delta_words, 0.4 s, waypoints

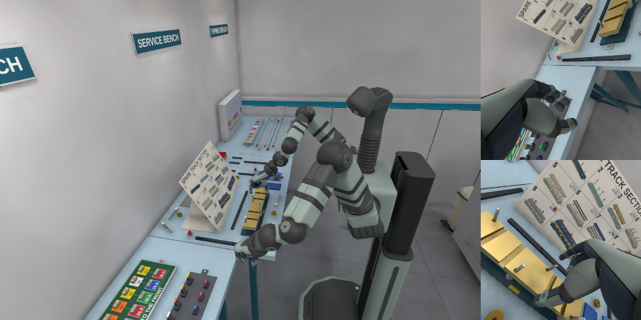R 45 729 1005, -2 100 -9, -96 1 27, 47, tips 13 -3 104, 13 76 105, 5 37 62, -8 34 56. L -15 692 581, 0 100 0, 76 0 -65, 22, tips 12 -22 104, 20 -57 105, 5 -57 105, -9 -34 55. Base. Camera 842, -3 48 88, 100 6 0

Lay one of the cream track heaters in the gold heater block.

R right 65 down 50 away 23 tipaway 12 cw 7 tipright 4 close 25t499518500i499483500m500500500r500500501 L near 1 open 1t500500500i500500500m500500500r500500500 B500500500
